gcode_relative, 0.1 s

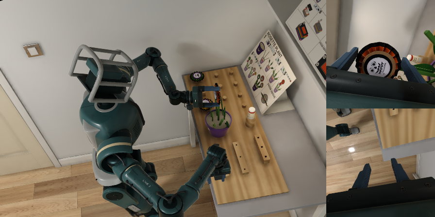R 429 -282 221, 0 0 -100, 100 -1 0, 50. L 535 105 315, 97 -23 1, 0 -2 -100, 104. Base. Camera 229 -1003 1609, 2 65 -76, 98 -15 -10

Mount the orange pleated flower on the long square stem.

T2 G91 G1 X0.0 Y0.0 Z-2.4 A0.0 B0.0 C0.0 S100.0
